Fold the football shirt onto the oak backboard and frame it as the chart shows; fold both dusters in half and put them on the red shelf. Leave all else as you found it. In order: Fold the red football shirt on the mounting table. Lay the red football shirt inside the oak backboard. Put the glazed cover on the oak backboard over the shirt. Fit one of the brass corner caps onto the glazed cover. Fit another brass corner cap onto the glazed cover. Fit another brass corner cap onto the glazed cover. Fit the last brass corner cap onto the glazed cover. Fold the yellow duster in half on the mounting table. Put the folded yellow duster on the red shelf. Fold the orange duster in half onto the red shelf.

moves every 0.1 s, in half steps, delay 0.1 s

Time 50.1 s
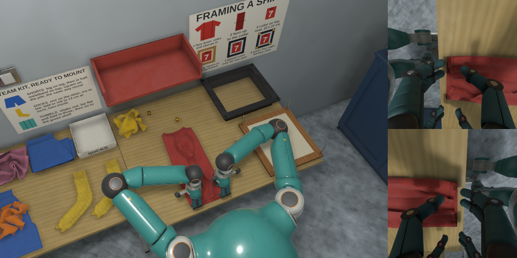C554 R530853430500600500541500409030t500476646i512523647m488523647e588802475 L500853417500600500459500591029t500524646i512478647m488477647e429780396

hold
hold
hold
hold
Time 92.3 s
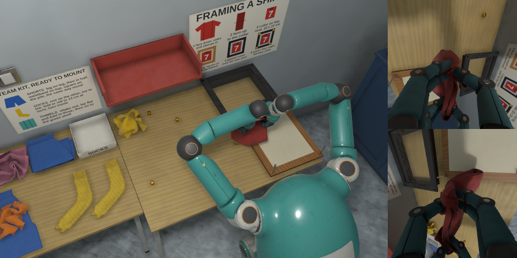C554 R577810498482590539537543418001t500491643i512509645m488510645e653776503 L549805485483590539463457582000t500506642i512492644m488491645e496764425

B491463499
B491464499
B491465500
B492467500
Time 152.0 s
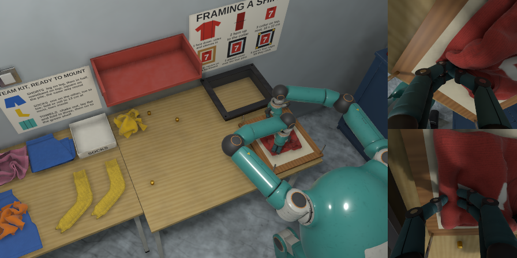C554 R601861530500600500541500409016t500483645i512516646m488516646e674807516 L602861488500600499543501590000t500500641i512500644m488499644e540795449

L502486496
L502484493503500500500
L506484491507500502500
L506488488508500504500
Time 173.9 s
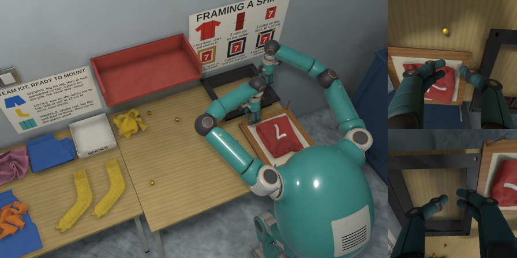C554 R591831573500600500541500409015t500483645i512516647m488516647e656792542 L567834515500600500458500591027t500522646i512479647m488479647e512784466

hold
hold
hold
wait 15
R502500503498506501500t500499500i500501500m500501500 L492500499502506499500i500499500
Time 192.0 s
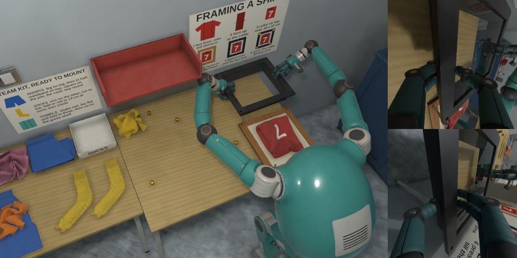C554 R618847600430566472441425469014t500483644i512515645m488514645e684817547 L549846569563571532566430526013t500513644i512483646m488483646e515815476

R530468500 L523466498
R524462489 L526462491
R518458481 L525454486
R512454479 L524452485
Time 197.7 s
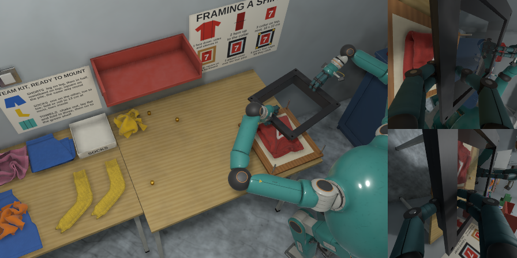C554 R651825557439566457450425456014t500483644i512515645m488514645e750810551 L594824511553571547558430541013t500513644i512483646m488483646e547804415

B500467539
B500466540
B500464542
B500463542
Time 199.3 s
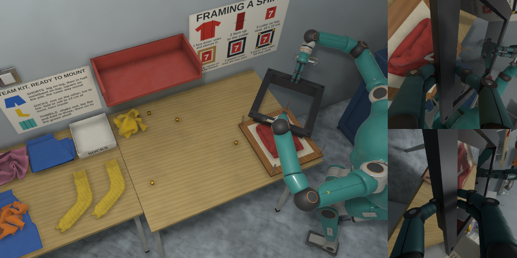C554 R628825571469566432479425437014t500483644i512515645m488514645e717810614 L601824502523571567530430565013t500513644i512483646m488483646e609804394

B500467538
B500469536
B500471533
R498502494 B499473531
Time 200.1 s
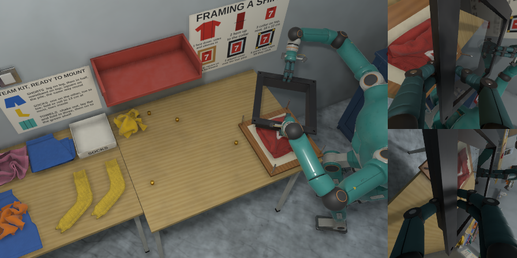C554 R618825572483566427492425434014t500483644i512515645m488514645e695810633 L605824499509571570516430569013t500513644i512483646m488483646e635804396

B499485518
B499488515
B500491511
Ri500491497 B500493507
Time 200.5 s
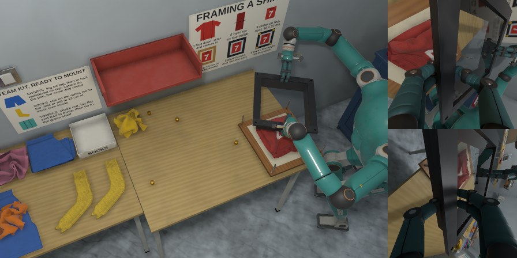C554 R615825572488566426496425434014t500483644i512515645m488514645e689810637 L607824499505571570512430570013t500513644i512483646m488483646e642804397

B500496504
hold
hold
hold
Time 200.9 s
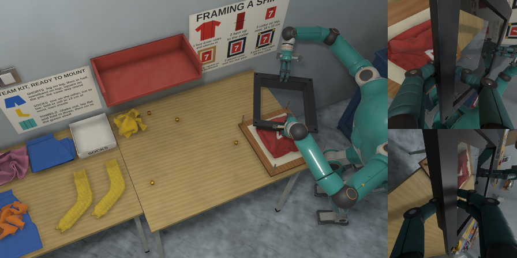C554 R614825572489566426497425434014t500483644i512515645m488514645e687810638 L607824499504571570511430570013t500513644i512483646m488483646e644804397

hold
hold
R498500491502498499500 L503496500501498502500
R496500488502496499500 L505496496500496500500
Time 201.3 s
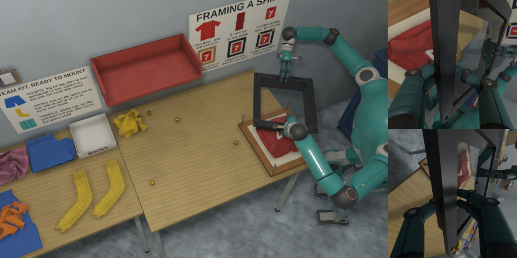C554 R614825572489566426497425434014t500483644i512515645m488514645e687810638 L607824498503571570511430570013t500513644i512483646m488483646e643804397

R494502485502494499500 L507498492502494499500
R492502483502494499500 L508500491502494499500
R490504483500492500500 L508498491501494502500
R490504480500492500500 L510498490501492502500m500511497
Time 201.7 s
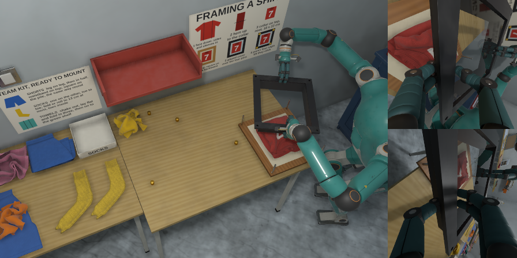C554 R612825570492566425499425434014t500483644i512515645m488514645e683811637 L608824496501571570507430571013t500513644i512483646m488483646e646804395

R489502478502492499500 L512500489502490499500
R488502477502490499500 L512500486502490499500
R485504474500488500500 L512498483500490500500
R485504474501488502500 L511498482500490500500
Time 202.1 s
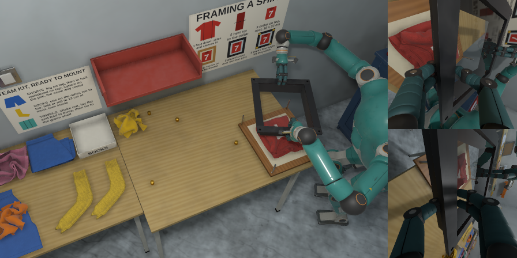C554 R610826566498566425503425434014t500483644i512515645m488514645e677814633 L611825493496571570502430571013t500512644i512483646m488483646e650802391

R484502472503488500500 L514500479502488499500
R484502472502488499500 L519500478502486499500
R483504470502486499500 L518500477500486500500
R480504470502486499500 L516502475500486500500
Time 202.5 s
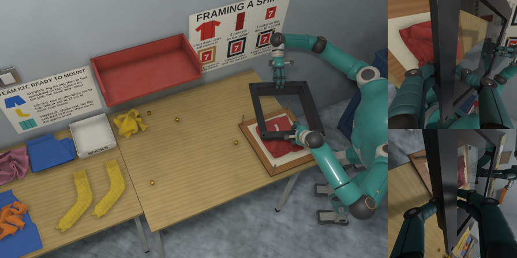C554 R606827561505565425509425435014t500483644i512515645m488514645e670816628 L614825488490571569495430571013t500513644i512483646m488483646e656800385

R480506470500486500500 L516502475500486500500
R482504469501486502500 L516500475500486500500
R482502469503486500500 L518500477500486500500
R483502468502486499500 L517500480499486498500
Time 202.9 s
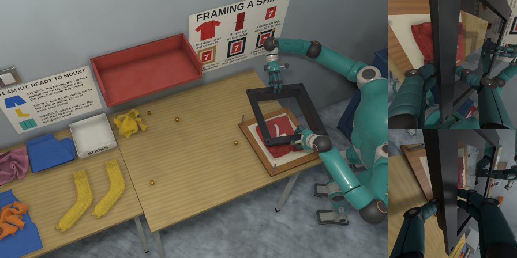C554 R602828555513565425516424437014t500483644i512515645m488514645e661817621 L617826483483571568488430570013t500513644i512483646m488483647e664798380

R486504468502488499500 L512500483499488498500
R487502470503490500500 L513500488500488500500
R488502471501490502500 L513498488500490500500
R490504473500490500500 L513498488500490500500
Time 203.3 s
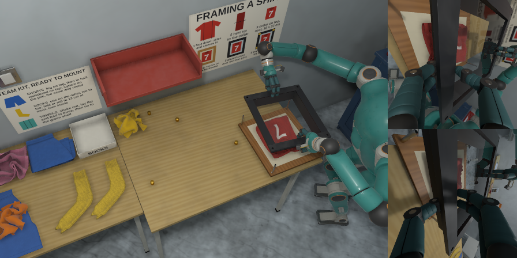C554 R599829549520565427521424438014t500483644i512515645m488514645e654817612 L621827479477572565480431569013t500512644i512483646m488483647e670795377

R488502474502490499500 L512498489500490500500
R489500476503490500500 L508498491500492500500
R492502479501492502500 L506498491500494500500
R494502479501494502500 L505498494500494500500
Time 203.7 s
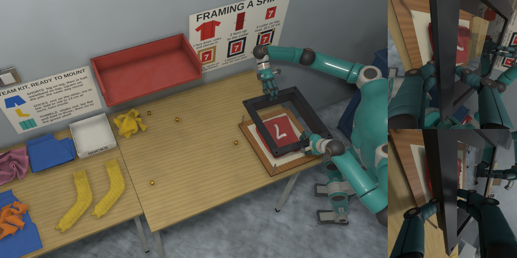C554 R596829545526565428524424440014t500483644i512515645m488514645e649816605 L623827476474573564476431568013t500512644i512483646m488483647e675793375

R494500482503494500500 L506498495500494500500
R495498484503494500500 L506500495503494500500
R499500486
hold
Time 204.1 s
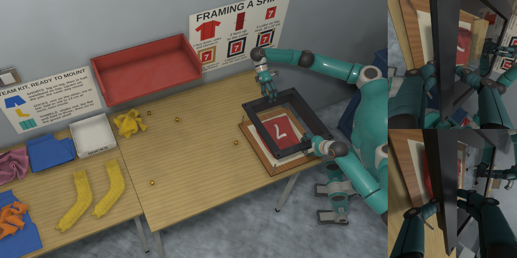C554 R595830541530564429527424441014t500483644i512515645m488514645e646815600 L624827474471572563472431567013t500512644i512483646m488483647e679792374

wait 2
R502502496 L500498503500500500500
R502506496 L500502503
R503510498 L498506504
R503510498 L498508504
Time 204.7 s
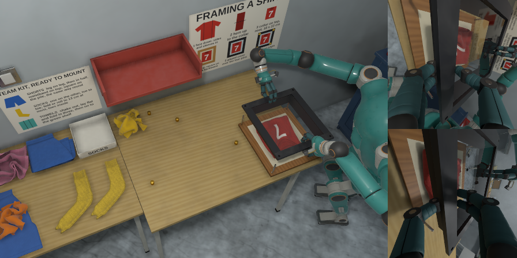C554 R595830541530565430527424441014t500483644i512515645m488514645e646816599 L624828474471573562472431567013t500512644i512483646m488483647e679792374

R502512496500500500500 L498508504
R502512496 L500508503
R502512496 L500508503
R503510498 L498508504
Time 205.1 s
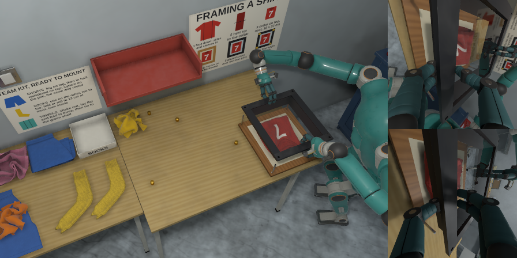C554 R595833541530564429527423442014t500483644i512515645m488514645e646818600 L624830474471573562472431567013t500512644i512483646m488483647e679792374

R503510498 L498508504
R502510496 L500508503
R502510496 L500510503
R502510496 L500510503
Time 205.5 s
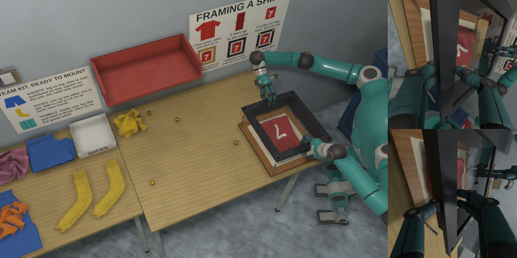C554 R595836541530564429527423442014t500483644i512515645m488514645e646819600 L624832474471573562472431567013t500512644i512483646m488483647e679792374

R502510496 L498508504
R502510496 L498508504
R502510496 L498508504
R502512496 L500510503
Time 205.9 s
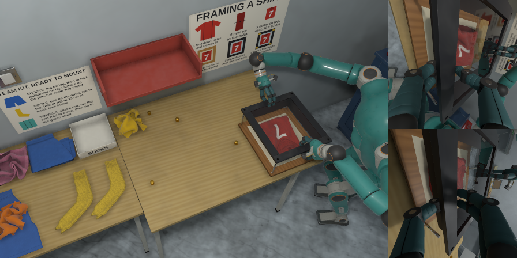C554 R595838541530564429527423442014t500483644i512515645m488514645e646820600 L624835474471573562472431567013t500512644i512483646m488483647e679793374

R502512496 L500510503
R502512496 L498508504
R502510496 L498508504
R502510496 L500508503
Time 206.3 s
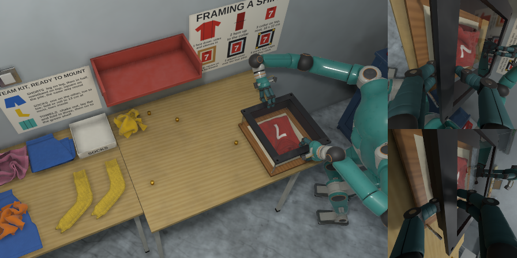C554 R595841541530564429527423442014t500483644i512515645m488514645e647822600 L624837474471573562472431567013t500512644i512483646m488483647e679793374

R502510496 L500510503
R505510496501502502500 L498510504
R505512496 L498510504
R503512498 L500508503
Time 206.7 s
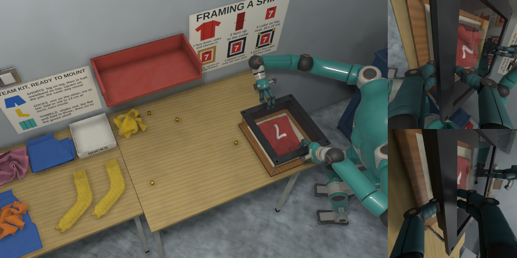C554 R595843541530564429527423442014t500483644i512515645m488514645e647823601 L624840474471573562472431567013t500512644i512483646m488483647e679794374

R502510496 L500508503
R502508496 L498506504
hold
hold
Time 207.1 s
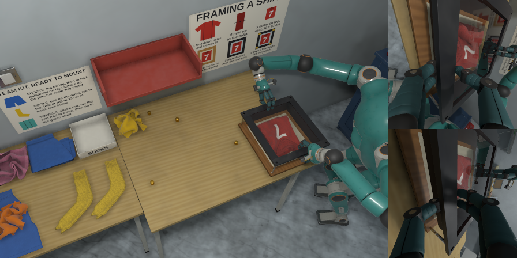C554 R595845542530564429527423442014t500483644i512515645m488514645e648825601 L624842474471573562472431567013t500512644i512483646m488483647e679794374

hold
L500498503
R502502496 L500500503
R502504496 L498502504
R502504496 L498504504
R502506496 L497504502
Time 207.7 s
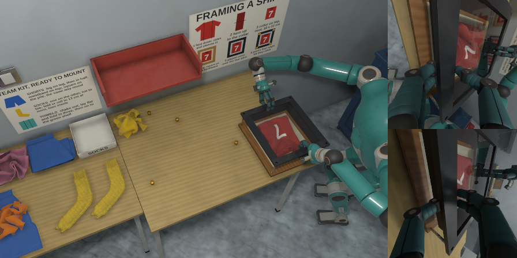C554 R595846542530564429527423442014t500483644i512515645m488514645e648825601 L625843474471573562472432567013t500512644i512483646m488483647e678794374

R502508496 L500504503
R502508496 L498506504
R502508496 L498508504
R502510496 L500508503
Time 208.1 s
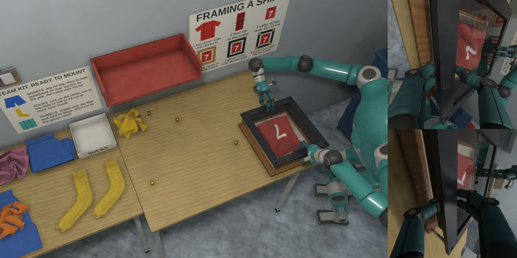C554 R595848542530564429527423442014t500483644i512515645m488514645e648826601 L624844474471573562472432567013t500512644i512483646m488483647e678795374

R502512496 L500508503
R502512496 L500510503
R502510496 L498510504
R502508496 L498508504
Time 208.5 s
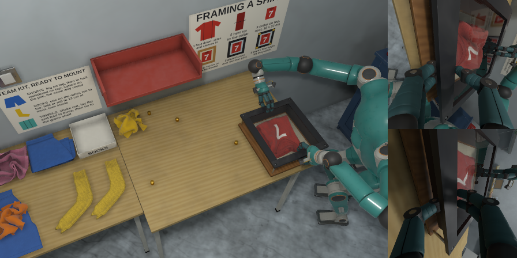C554 R595850542530564429527423442014t500483644i512515645m488514645e648827601 L624847474471573562472432567013t500512644i512483646m488483647e678795374

R502508496 L500506503
R502508496 L500504503
R502508496 L498504504
R502506496 L498504504
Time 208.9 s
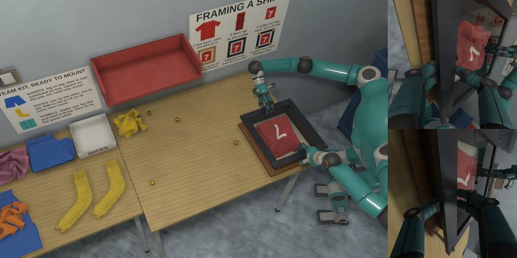C554 R595852542530564429527423442014t500483644i512515645m488514645e648828601 L624849474471573562472431567013t500512644i512483646m488483647e678796374

R502506496 L500502503
L500502503
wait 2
R501506494 L497502502
R500506493 L496502501
R498506491 L494502499
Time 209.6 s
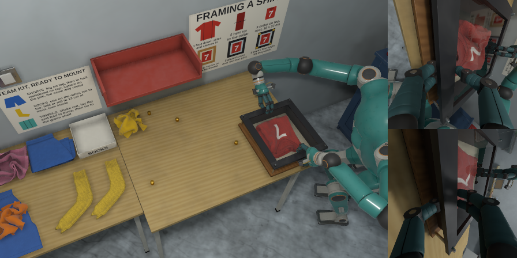C554 R595852542530564429527423442014t500483644i512515645m488514645e648828601 L624849474471573562472431567013t500513644i512483646m488483646e677796374

R496506491 L492502496
R494506489 L491500494500500500500
R492506486 L490500493
R489506486 L488500491
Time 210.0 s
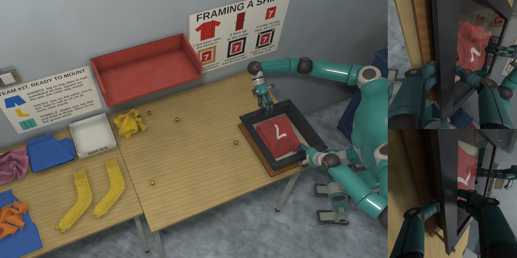C554 R594852541530564429527423442014t500483644i512515645m488514645e648828600 L624849474471573562472431567013t500513644i512483646m488483646e678796373

R488506484501498502500 L488500491
R488506484 L488500491
R489506486 L488500491
R491506484 L490500493500498500500
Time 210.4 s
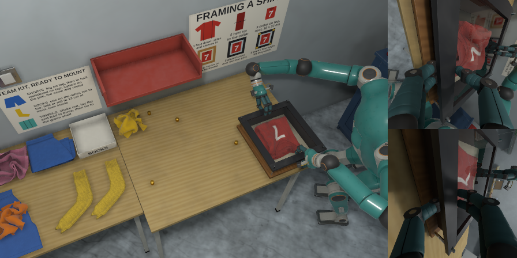C554 R592852539530564429528423442014t500483644i512515645m488514645e646827596 L622849472471573562472432567013t500513644i512483646m488483646e679796373

R492506486 L491500494
R492506486 L491500494
R493506488 L491500494
hold
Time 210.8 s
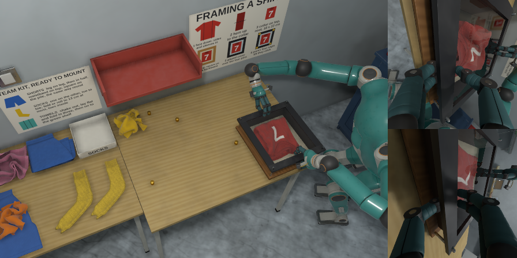C554 R591852538530564429528423442014t500483644i512515645m488514645e644826594 L621849470471573562471432567013t500513644i512483646m488483647e679795373

L496500498
hold
hold
hold
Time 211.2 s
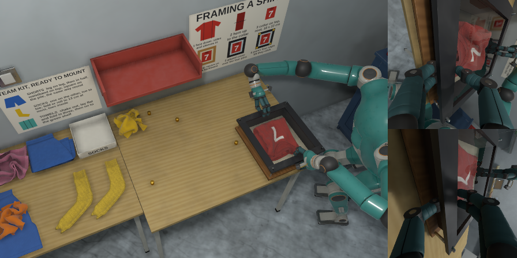C554 R590852537530564429528423442014t500483644i512515645m488514645e644826593 L620849470471573562471432567013t500513644i512483646m488483647e679795373

R500500500500500500500 L500500500
hold
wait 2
R500500500500500500500
hold
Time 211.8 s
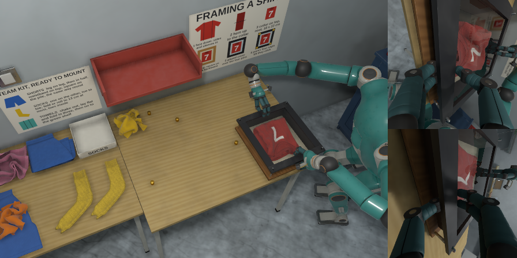C554 R590852537530563429528423443014t500483644i512515645m488514645e644826593 L620849469471573562471432567013t500513644i512483646m488483647e680795373

Rt500510497i500489496m500487494
hold
Rt500507498i500492497m500491496 Lt500490495i500510496m500507498
R500502497503500500500t500502499i500498499m500497499 L498500501t500497499i500503499m500502500
R499504496t500499500i500501500m500501500 Lt500501500i500499500m500499500
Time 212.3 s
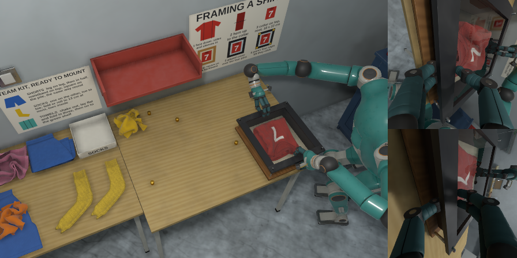C554 R590852537531563429528423443014t500483644i512515645m488515645e644826593 L620849470471573562471432567013t500513644i512483646m488483647e680795373

R499504496503500500500t500499500i500502500m500501500 L498500501t500502500i500498500m500498500
Ri500501500 Lt500501500i500500499m500500499
Rt500498500i500502500m500502500 Lt500502500i500499500m500499500
Rt500497500i500502500m500502500 Lt500502500i500498500m500498500
Ri500502500m500502500 Lt500502500
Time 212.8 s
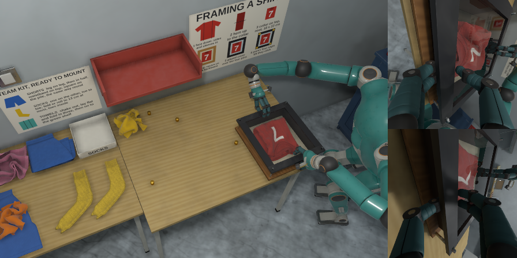C554 R590853536530564430528424442019t500481644i512518645m488517645e644826593 L620849470471573562471432567017t500515644i512480646m488481646e679795373

Rt500495500i500504500m500505500 Lt500506500i500496500m500495500
Rt500495501i500505501m500505501 Lt500506500i500497500m500497500
Rm500505501 L500500497t500506501i500499501m500499500
Rt500498501i500503501
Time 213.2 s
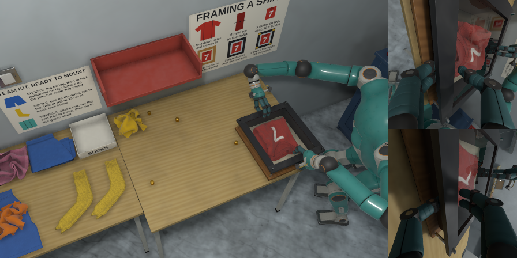C554 R590853536530565430528424442027t500477644i512521646m488521645e644826592 L620849470471573562471432567026t500520645i512477646m488477647e679795373

Rt500497501i500504501m500505501 Lt500505501i500498500m500498500
R500500503 Li500498500
R498500504t500495500i500505500m500505500 L500500497t500505500i500496500m500496500
R496498505t500496500m500504500 L504500495t500504500i500496500m500496500
